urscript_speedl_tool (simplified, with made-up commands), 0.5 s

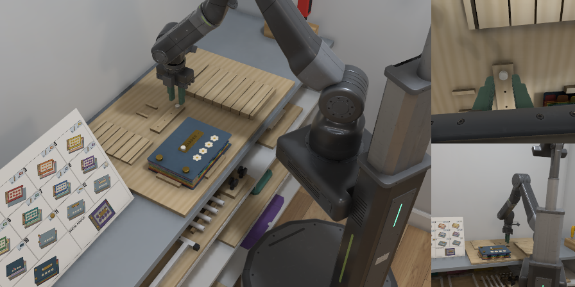R -129 1100 1347, 0 100 0, 85 0 -52, 26. Base. Camera 1961, 0 69 72, 100 1 0

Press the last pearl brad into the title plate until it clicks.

speedl(in_tool([0.000, -0.001, 0.041, 0.00, 0.00, 0.00]), a=5)
rq_move(194)
set_base([0.000, 0.000, 0.000])
